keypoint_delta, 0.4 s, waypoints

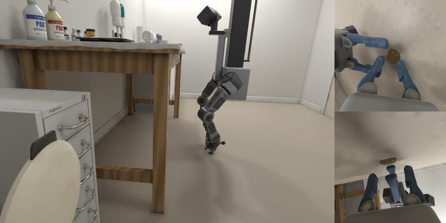R 374 728 1486, -5 61 -79, 100 0 -6, 59. L 372 733 1457, 4 80 60, -5 60 -80, 26. Base. Camera 765, 1 28 96, 100 -3 0

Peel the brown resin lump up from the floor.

R500500498500501499501502500 L500500496499498505500490510 B500500500
